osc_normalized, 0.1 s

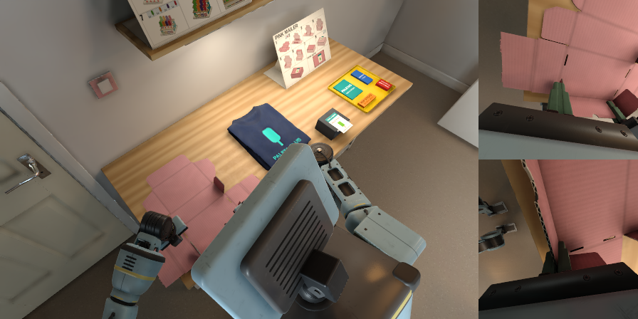R 429 -80 32, 20 2 -98, 98 0 20, 3. L 520 157 115, -1 -15 -99, 1 -99 15, 0. Base. Camera 162 177 1090, 41 -36 -84, -66 -75 0

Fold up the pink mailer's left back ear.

[-0.014, 0.001, 0.033, -0.004, -0.130, -0.001, 1.00, 0.112, 0.102, -0.028, -0.099, 0.000, -0.001, 1.00, 0.000, 0.000, 0.000]
